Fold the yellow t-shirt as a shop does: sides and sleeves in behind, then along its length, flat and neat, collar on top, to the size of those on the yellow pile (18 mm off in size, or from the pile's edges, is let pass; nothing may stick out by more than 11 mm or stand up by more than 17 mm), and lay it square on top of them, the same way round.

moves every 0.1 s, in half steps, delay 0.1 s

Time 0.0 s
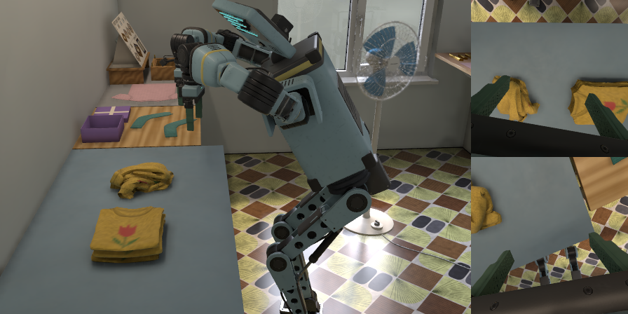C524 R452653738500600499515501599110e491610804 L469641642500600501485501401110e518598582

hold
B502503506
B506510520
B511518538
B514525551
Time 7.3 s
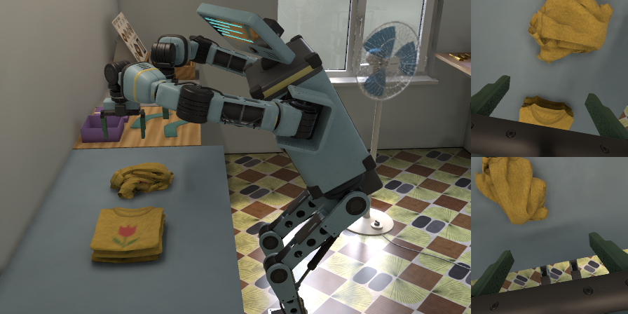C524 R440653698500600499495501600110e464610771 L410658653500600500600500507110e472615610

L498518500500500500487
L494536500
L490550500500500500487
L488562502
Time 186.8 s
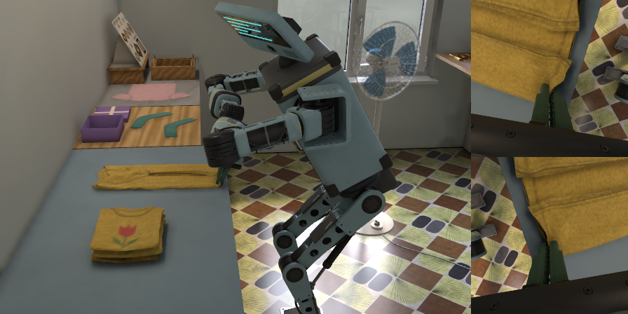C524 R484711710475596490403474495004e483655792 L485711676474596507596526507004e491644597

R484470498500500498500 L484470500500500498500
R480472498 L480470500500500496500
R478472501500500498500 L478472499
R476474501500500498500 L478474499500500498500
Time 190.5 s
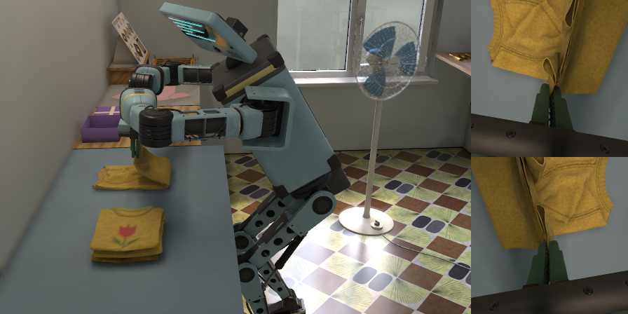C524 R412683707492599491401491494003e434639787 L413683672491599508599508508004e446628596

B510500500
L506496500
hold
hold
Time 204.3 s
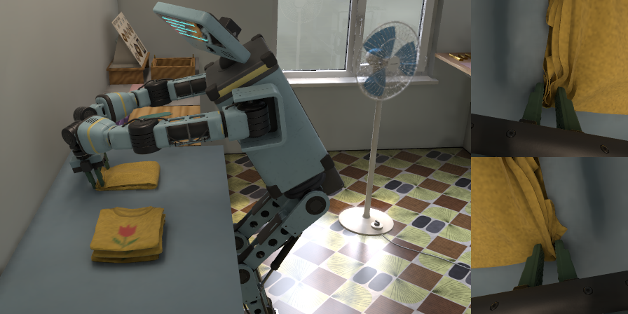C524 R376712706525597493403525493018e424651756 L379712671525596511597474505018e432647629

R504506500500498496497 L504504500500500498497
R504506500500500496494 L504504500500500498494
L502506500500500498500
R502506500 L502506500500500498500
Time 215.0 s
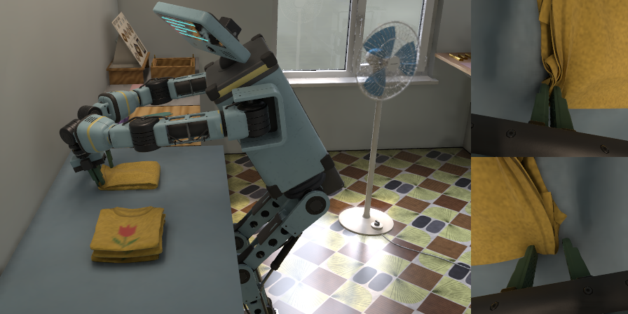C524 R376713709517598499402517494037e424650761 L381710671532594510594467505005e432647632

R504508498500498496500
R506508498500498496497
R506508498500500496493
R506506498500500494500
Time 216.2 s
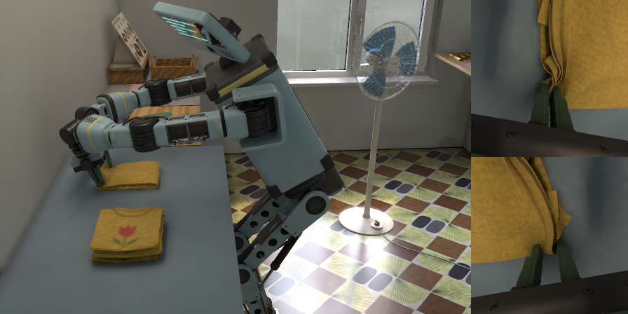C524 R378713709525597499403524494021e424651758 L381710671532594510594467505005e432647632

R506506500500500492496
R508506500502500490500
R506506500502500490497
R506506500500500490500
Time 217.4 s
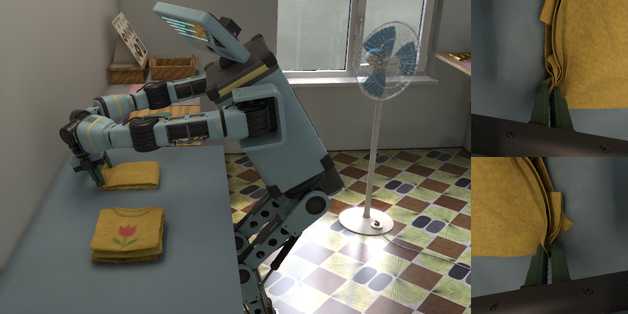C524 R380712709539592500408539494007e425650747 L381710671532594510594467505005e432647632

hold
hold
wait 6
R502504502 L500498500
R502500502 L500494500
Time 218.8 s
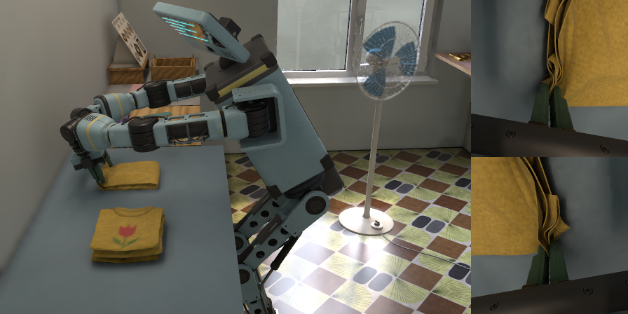C524 R381711709538592500408538494004e424650751 L381708671531595510595468505005e432645630

R504478500500500502500 L502482500500500502500
R504478500500500504500 L504482500
R504480500 L504482500
R502480500498500502500 L504480502
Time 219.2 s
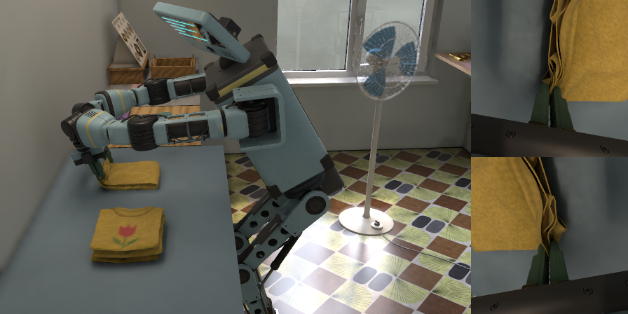C524 R382706709536593500407536494004e424649756 L382704671530595510595469505005e432643627

R502480500498500502500 L504482502500500502500
R504480502500500504500 L502482500
R504484500 L502486498
R502488500 L502490500
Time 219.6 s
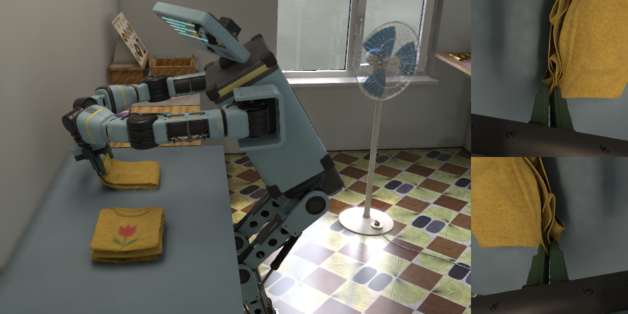C524 R382701709533594499406533494004e424647759 L383699671529595510595470505005e432641625

hold
L500498500
hold
hold
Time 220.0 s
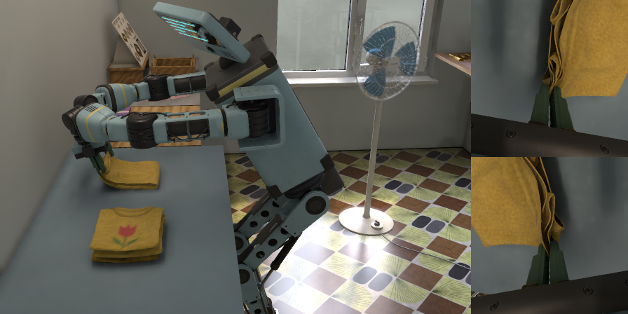C524 R383700709533594499406533494004e424646760 L383698671529595510595470505005e432640624

R502496500500500502500 L502496500500500502500
R504490500 L504490500
R506482502498500504500 L510482502500500504500
R510476502498500506500 L514474502500500504500
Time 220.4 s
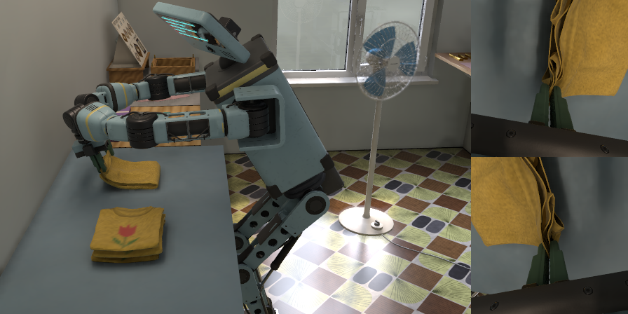C524 R383698709532595499405532494004e424646761 L384696671528595510596471505005e432640623

R514468502498500506500 L518468500500500504500
R516464500498500506500e501482528 L522466499500500504500
R518464502498500508500e501482532 L522464499500500506500
R520466502498500508500e503484532 L522464501500500506500
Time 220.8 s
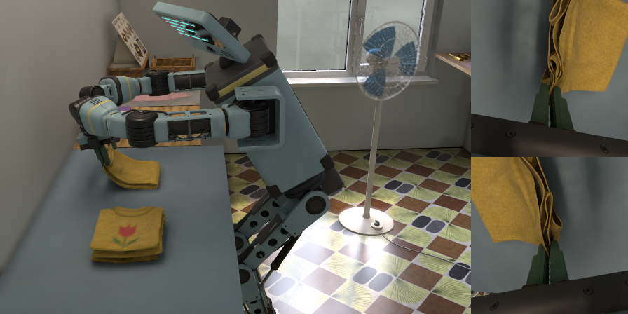C524 R386691709526596498404526493004e424644767 L388689671524597510597475505005e433636617

R520466502496500506500 L524464501500500506500
R520464502496500506500 L524464501500500506500
R524466501498500508500 L526466501500500506500
R526468501500502508500 L526468501500500506500
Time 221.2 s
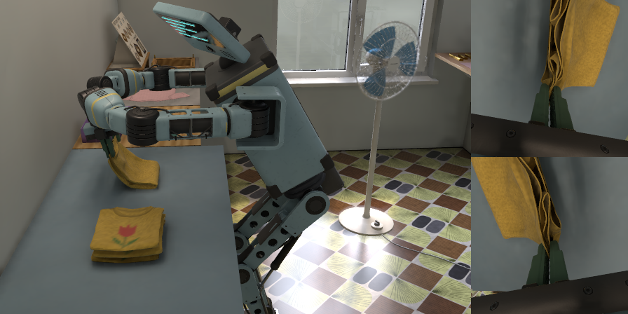C524 R390684710521598496402520493004e424641774 L393682672519598510598480505005e434632610

R526468501500500506500 L526468501500498506500
R528468501500500506500e505474522 L528468503500498506500
R530470501500500506500e505466522 L530470501500500506500
R530470503500500506500e507470524 L530470501500500508500
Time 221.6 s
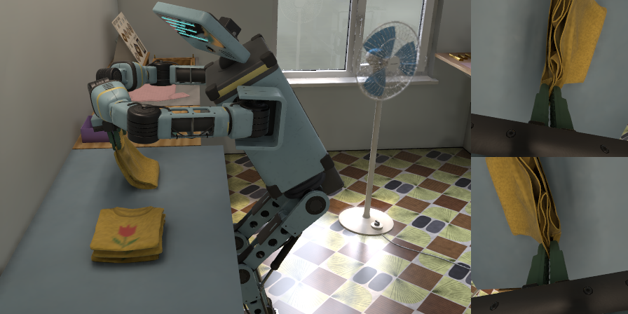C524 R396677710515599496401514493004e425637779 L399674672514599510599485506005e436628605

R530470503498500506500e504478518 L528470501500500506500
R528468503498500506500 L528468501500500506500
R528468501500500506500 L528468501498500506500
R528468501500500506500 L526468501498500506500
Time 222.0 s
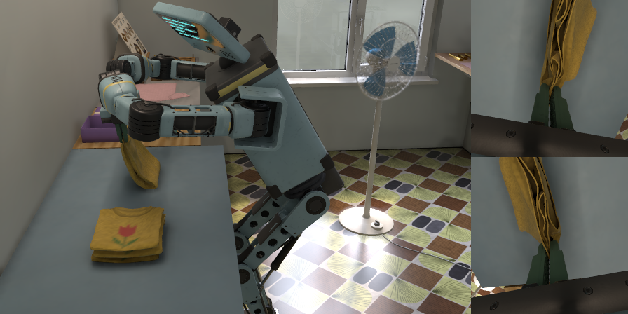C524 R403670711510599495401510493004e426632783 L405668672509599510599491506005e438625601

R528468501500500506500 L528468501500500506500
R528468503500500506490 L528468501500500506500
R528468501500500506500e506468510 L526466501500500506500
R526466501500500506500e510454514 L526466501500500506500e510472492
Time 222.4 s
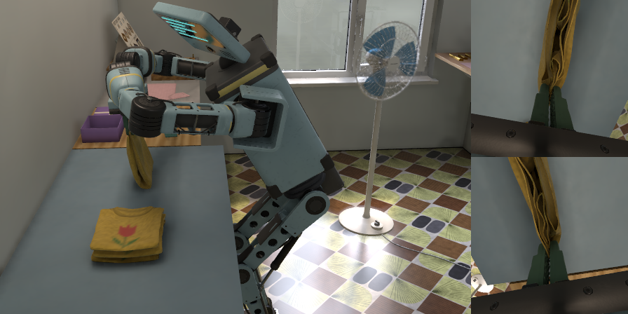C524 R409663711505600495400505493004e427628785 L411660673504599510600495506005e439620599

R524464501498500506500e508462512 L524466501498500506500
R520462502498500506500e508474508 L520462502498498506500
R516462502e504478500 L516462502500500504500
R514458502e504474496 L514458500500500502500
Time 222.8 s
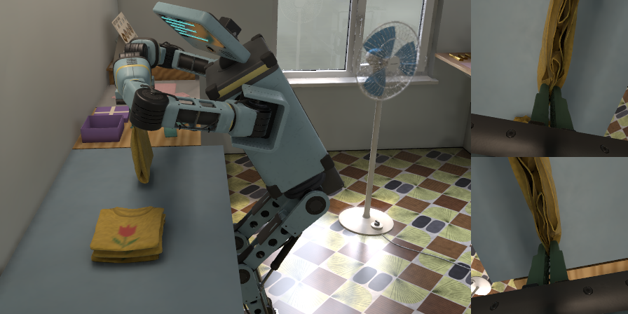C524 R414655711501600494400500493004e429620788 L416653673500600509600500506005e441615598

R512456500e508464500 L512456500
R510460502e512456502 L510460500
R506460502e510462498 L506460502
R504466500e506476496 L504466502
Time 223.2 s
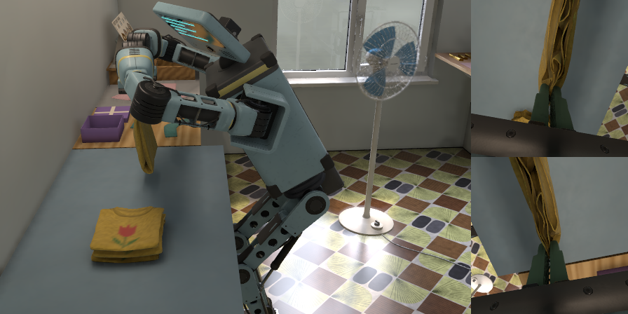C524 R416646711501600495400500493004e431613788 L419643673499600509600500506005e442610598

R502476500 L502478500
R500486500 L500486500
L500492500
R500498500
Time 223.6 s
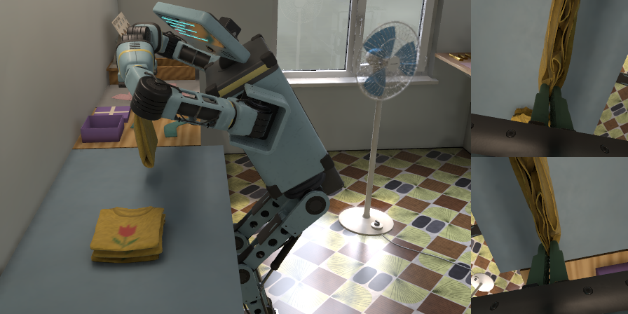C524 R417641711501600495400500493004e432609787 L419639673499600509600500506005e443607599

L500500500
hold
hold
hold
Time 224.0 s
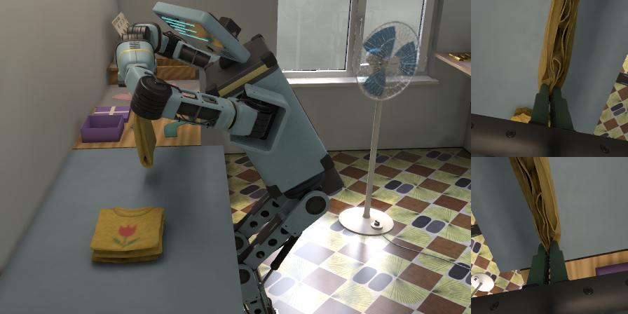C524 R417641711501600495400500493004e432609787 L419639673499600509600500506005e443607599

hold
hold
hold
hold
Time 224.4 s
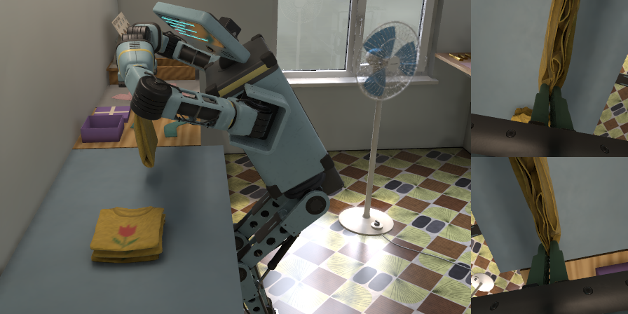C524 R417641711501600495400500493004e432609787 L419639673499600509600500506005e443607599

hold
B500503505
B501509514
R500500496 B502516525
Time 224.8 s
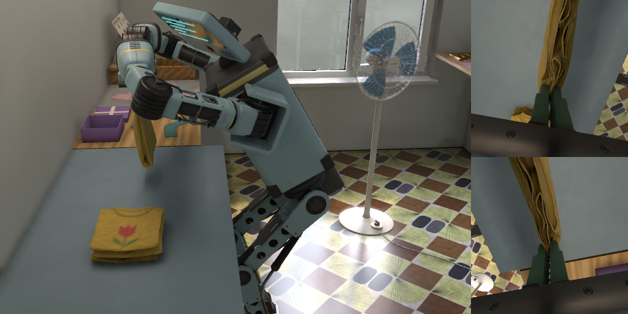C524 R416641710501600494400500492004e431609786 L419639672499600509600500507005e443607598

B502522534
B502527541
B502530547
R502498500500500502500 B502533552
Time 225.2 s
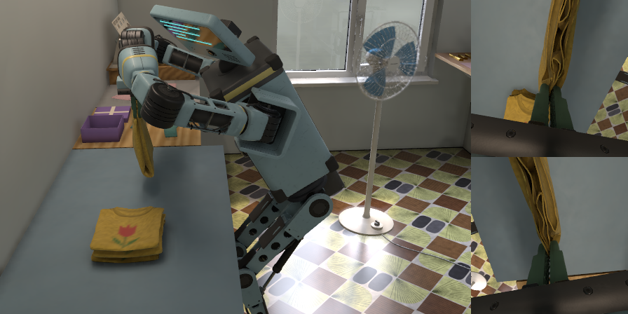C524 R415641691501600495401500483004e423609768 L422639653498600509599500516005e453607582

B502534555
B503535555
B503534554
R500500500 B502532551
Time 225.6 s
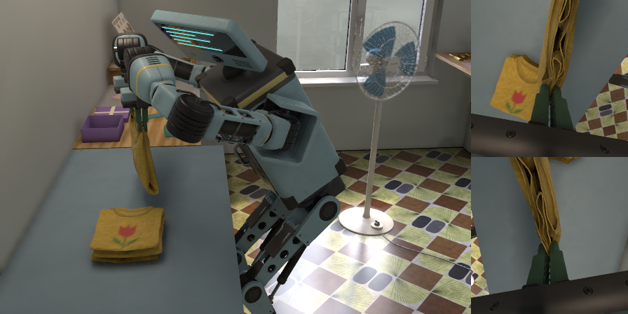C524 R419641654502600495406500466004e414609735 L432639618497600509594500534005e473607556

B502528545
B502524538
B502519530
B501513521
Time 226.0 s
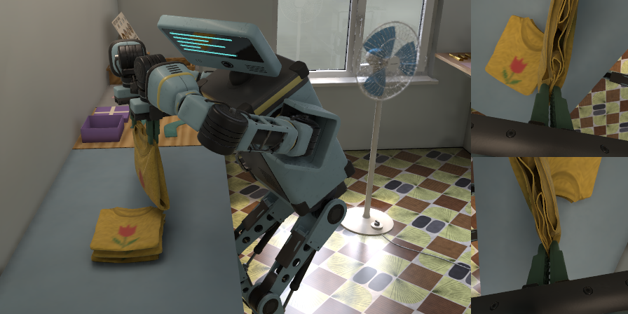C524 R425641630502600495411500455004e410609706 L443639596496600508590500544005e493607537

B500506510
hold
hold
hold
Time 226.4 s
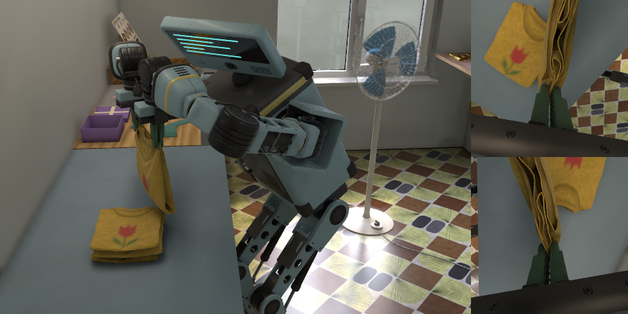C524 R428641623502600495413500452004e409609698 L446639590495600508588500548005e500607533

hold
hold
hold
hold
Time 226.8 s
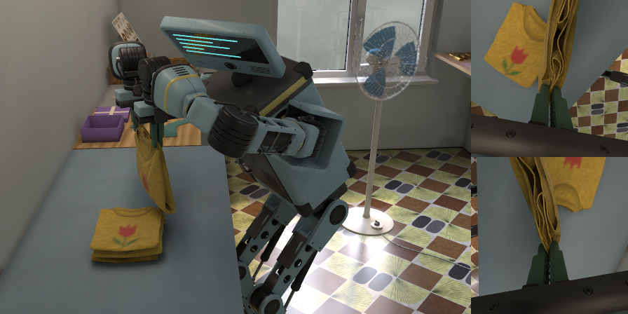C524 R428641623502600495413500452004e409609698 L446639590495600508588500548005e500607533

hold
hold
R498500494 L500500496500498500500
R496500488498496502500 L500500492498496502500
R491500478496492504500 L500500482496492504500
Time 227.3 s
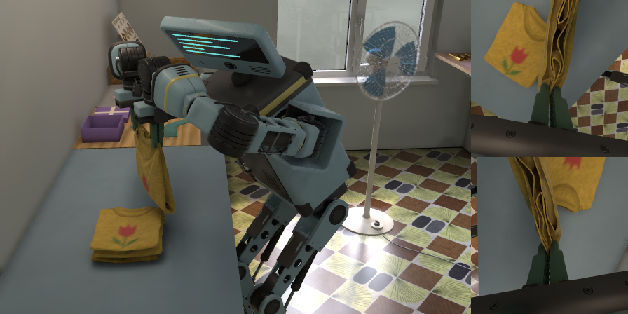C524 R427641622502600495413499451004e409609698 L446639589495600508587500549005e500607533

R487498468494488504500 L499498474494488506500
R485498458494486506500 L499498468494486506500
R481500452494486508500 L501498464494484506500
R481500450492484508500 L501500462492482508500
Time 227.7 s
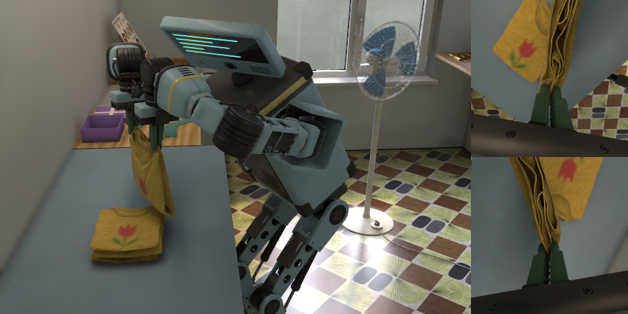C524 R425641615499600491418494444004e410609693 L446639584491600503583506556005e503607530

R481498452492484508500 L499498464492482508500
R483498452492484508500 L497498466492482508500
R481500452492482508500 L499498466492482508500
R481500452492482508500e507498474 L499500466492482508500
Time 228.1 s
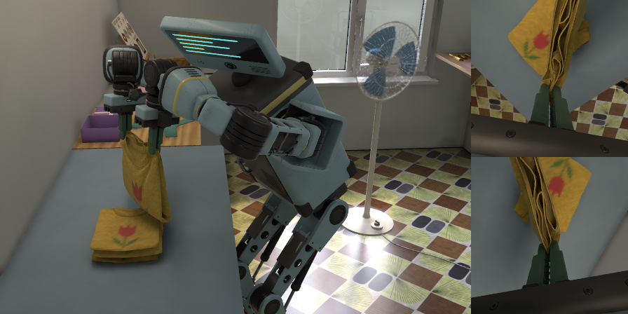C524 R421641604495599486425487435004e411610686 L446638576485599496574514566005e507606528

R483498452492482508500e507498478 L497498466492482508500
R483496454490484508500e507498476 L497498470492482508500
R485498454490484508500 L497498472492482508500
R485498456492484508500 L497500474492482508500
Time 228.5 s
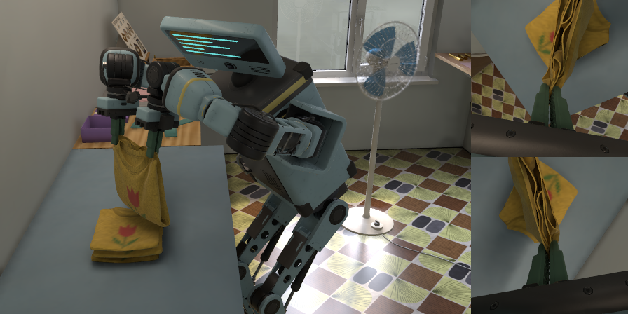C524 R417641594491597479435479427004e412610680 L446638569480597488563522574005e511606526

R485498456492482508500 L497498476492482508500
R485498458492482508500 L498498480492482508500
R485500458492484508500 L498498482492482508500
R487500460490484506500 L498498482490482506500
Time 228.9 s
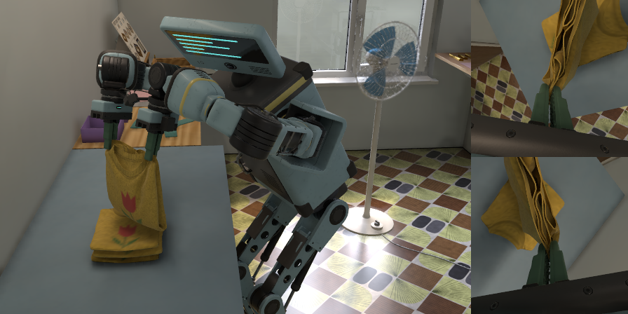C524 R413640585489596473447471421004e414611675 L445638564477595480551530581005e512605525

R487498460490482504500 L500500484490482504500
R489498460490482504500 L498500486490482504500
R489500462490482504500 L498500486490482504500e496486508
R489502462490482502500 L498500486490482502500
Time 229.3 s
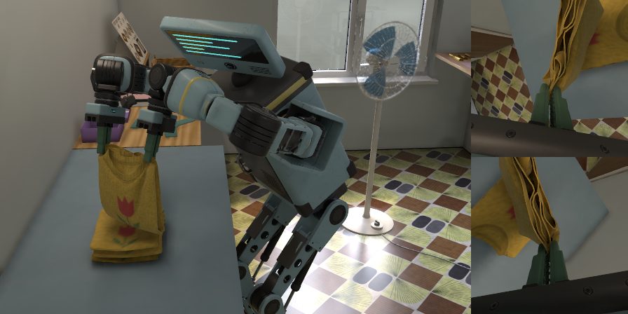C524 R411640576490593465458464417004e415613670 L445638560477593470539537584005e512604526

R489502462490482502500 L498502486490482502500
R489504464490482502500 L498504486490480502500e496484510
R491502464488482502500 L498502486490480504500e500472514
R491502466488482502500 L498502488490482504500e498476514
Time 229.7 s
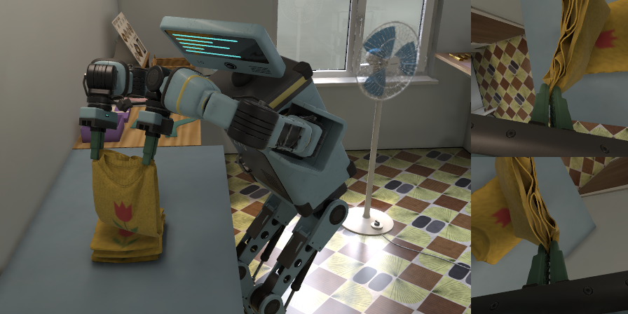C524 R408641568494590457470458414004e417615666 L444639557481590460526544586005e511601528

R491502466490482504500 L496502490490482502500
R491504466490482502500 L496504490492482502500
R491504466490484502500 L496504488492482504500
R491504468490484502500 L496504490490482504500
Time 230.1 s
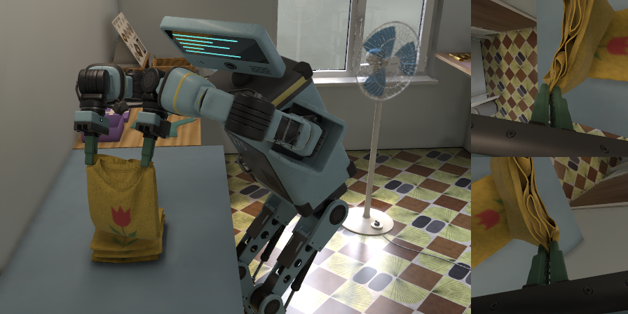C524 R406642561499587450483451415004e418618662 L443640555485587452514550586005e509597531

R493504470490482504500 L498504492490482502500
R493504470490482502500 L496506494490482502500e487484520
R493504472490482502500 L496506494490480502500e491474524
R493504474490484502500 L496504494490482502500
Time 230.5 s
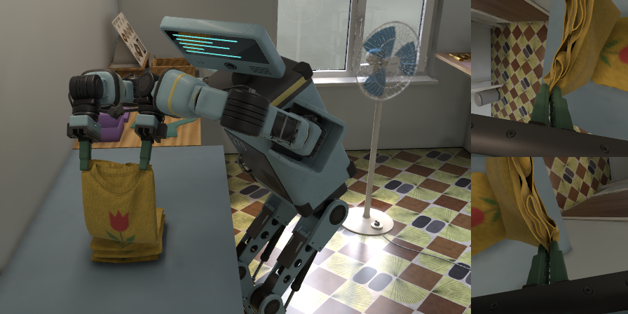C524 R405643554505583444494445417004e421620657 L442641553491583444501556583005e507596534

R493502478492486502500 L496502496492486504500
R498502484494490502500 L498502498494490502500
R500502492496494502500
L500500500498498500500
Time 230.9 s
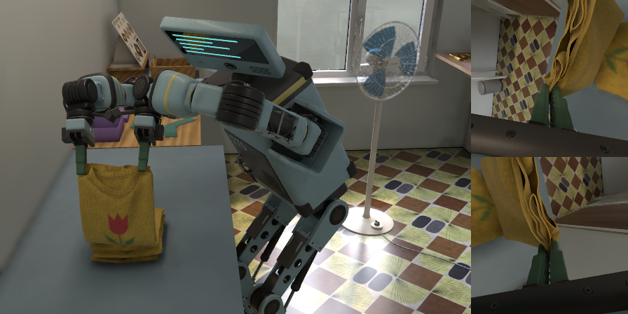C524 R404644550509580441503440420004e424622653 L442642552495580440493560580005e504594537

hold
hold
hold
hold
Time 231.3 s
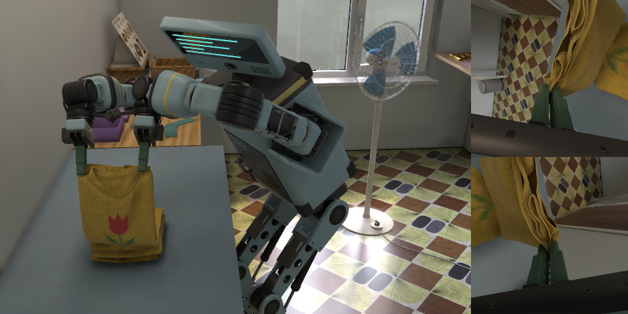C524 R404644550509580441503440420004e424622653 L442641552495579439492560579005e504594537

hold
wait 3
R500502498 L500504500
R500506496 L502508498
R502514496 L502512496
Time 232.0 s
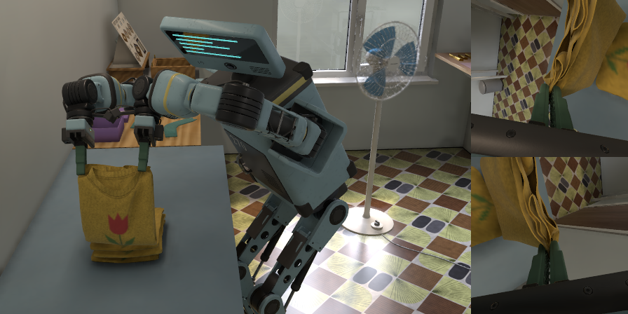C524 R404644550509580441503440420004e424622653 L442642552495579439492560579005e504594537

R502520496 L502516496
R500524500498500500500 L502522500500498500500
R500526504e486516514 L502526504
R498522512e483512522 L498520514
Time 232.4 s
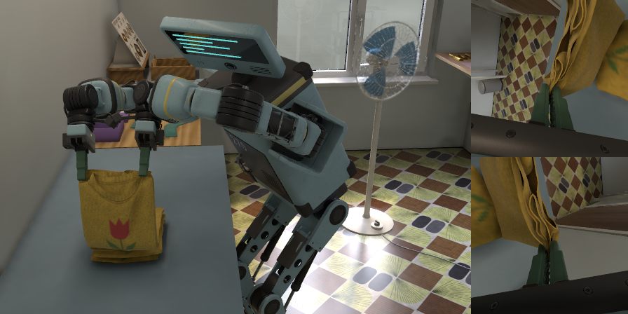C524 R404648549509580440503440420004e423625653 L442645552496579439492560579005e503595536

R498516520e479508531 L499514522
R499512526498500500500e475512535 L499510528
R499508528 L499508528498500500500
R499508526 L499508526e487482524
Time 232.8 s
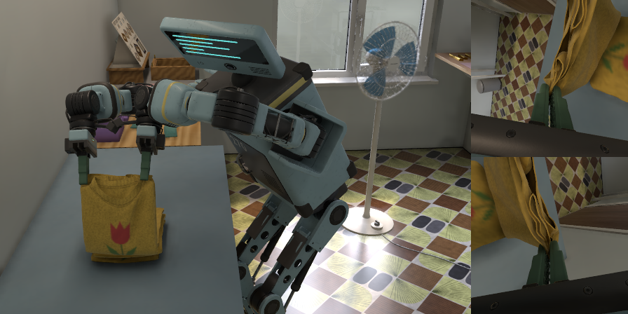C524 R404652553508579439503439421004e418627659 L442649556496579439492560579005e501597538

R499514524498500498500 L499514526498500500500e489476528
R501514524 L499512524e487486524
R499514524498498500500 L499514524498498500500e484498518
R499516522 L499518524
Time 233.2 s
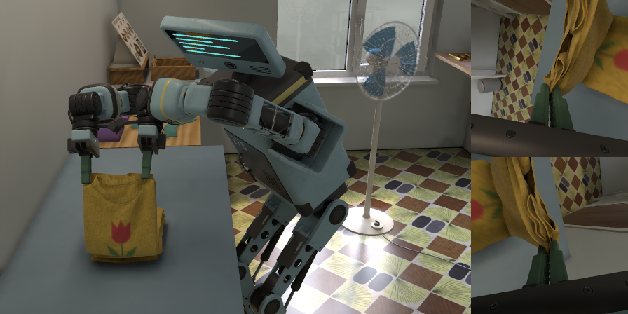C524 R404654558509578438503438422004e414630666 L441651562496578438492562578005e498593543

R499516522498500500500 L499516522498500500500
R501516522 L499516522
R499516524498500500500 L499518522498500500500
R499518522 L499518522
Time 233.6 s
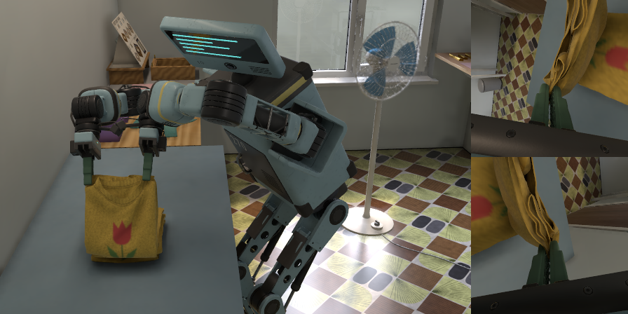C524 R403657563508578437503437422004e411633672 L441655566496578437492562578005e494594546

R499520522498500498500 L499518522498500500500
R498518520 L499518522498500500500
R500516520498498500500 L499518522
R500518520 L499518522498500502500
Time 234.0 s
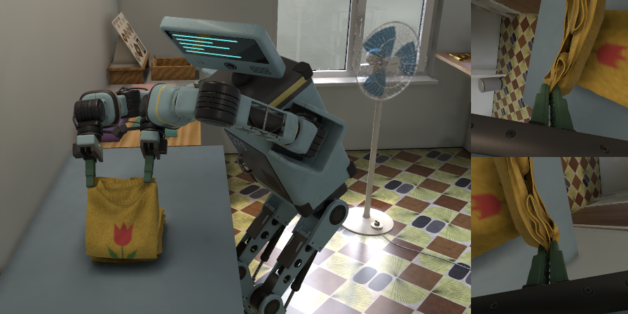C524 R403661568509577436502436423004e409637678 L441659572496577436492564577005e490596550

R498518520498500500500 L499520522
R498518520 L498520520498500500500e487494526
R498520520498500500500 L498520520e489482534
R498520520 L498518520498498500500e487490530
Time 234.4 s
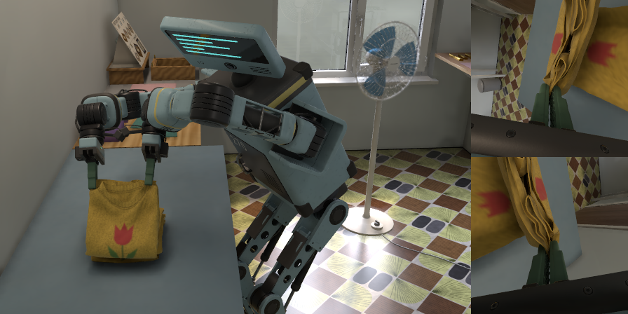C524 R403665572509576436503435424004e408640683 L441663576496576435492564576005e487597554

R498520520 L498520520
R500520520 L498522520
R500520520498500500500 L498520520
R498520520 L499520522498500500500
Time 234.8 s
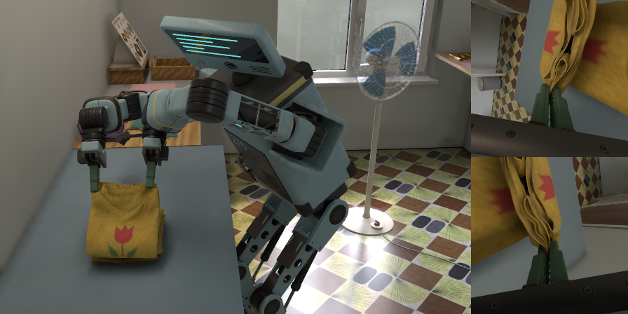C524 R403669576509576435503435424004e407643688 L440667580497575435492565575005e484597559

R498520518 L499520522
R498518518 L498520520498500500500
R498520518498500500500 L498520518
R498520520 L498520520
